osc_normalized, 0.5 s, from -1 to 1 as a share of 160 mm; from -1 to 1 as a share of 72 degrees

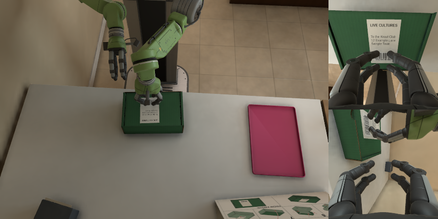R 376 -89 1027, 92 13 -38, 38 5 93, 37, tips 19 -27 147, 18 27 146, -18 27 147, -18 -27 147. L 444 33 972, 1 0 -100, 7 -100 0, 16, tips 18 16 147, 18 -16 146, -18 -15 147, -18 16 146. Base. Camera 939 132 1932, -43 -4 -90, -6 100 -1

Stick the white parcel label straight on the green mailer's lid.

[0.002, -0.058, 0.022, 0.000, 0.000, 0.000, 0.41, 0.000, 0.000, 0.000, 0.000, 0.000, 0.000, 0.000, 0.000, 0.000, 0.000, 0.000, 0.000, -0.027, 0.000, -0.134, 0.000, 0.000, 0.000, 0.75, 0.000, 0.000, 0.000, 0.000, 0.000, 0.000, 0.000, 0.000, 0.000, 0.000, 0.000, 0.000, 0.000, 0.000, 0.000]
